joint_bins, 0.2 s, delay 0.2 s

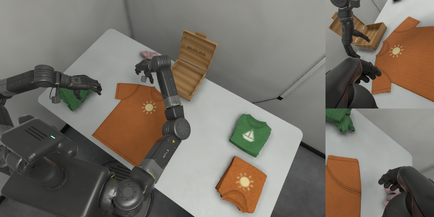R joints 80 18 -50 63 78 -78 -34, 638 -67 142, 0 0 -100, 38 93 0, 82, tips 15 -2 125, 21 95 125, 4 95 125, -12 96 122, -28 96 107. L joints 90 56 -63 126 88 -73 15, 419 133 225, 0 0 -100, -58 81 0, 77, tips 15 -3 125, 21 -94 126, 4 -96 126, -12 -95 121, -28 -96 107. Torso joints 190. Base. Camera 91 -338 1072, 39 12 -91, 28 -96 -1

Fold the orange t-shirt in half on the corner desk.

126 127 127 126 127 130 125 200 128 132 128 128 127 128 128 127 128 128 127 128 128 127 129 118 128 126 134 134 134 104 181 128 119 128 128 131 129 128 130 128 128 129 128 128 129 128 128 128 128 128
